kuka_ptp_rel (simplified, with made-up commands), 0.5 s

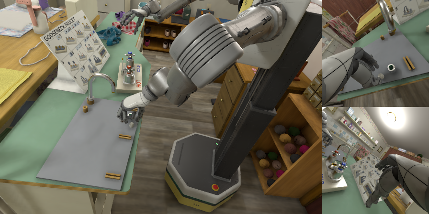R joints 59 66 -87 87 21 31 52, 698 -209 1031, 27 55 -79, 35 71 62, 104, tips 9 -10 133, 25 112 135, 6 113 135, -11 113 131. L joints 66 83 -124 132 1 -62 132, 459 387 895, -1 0 -100, -92 -40 0, 30, tips 15 -28 134, 26 -74 136, 7 -74 135, -11 -43 71. Torso joints 815. Base. Camera 266 935 1479, 11 -75 -66, -96 -25 12

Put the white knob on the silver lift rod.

R: PTP_REL {A1 0.17, A2 0.17, A3 -0.02, A4 0.20, A5 -0.03, A6 -0.07, A7 0.16}
L: PTP_REL {A1 -4.52, A2 -1.97, A3 2.87, A4 -2.73, A5 -1.53, A6 0.01, A7 0.64}
L: GRIP(29.4)
SET_torso({t1 -2.0})
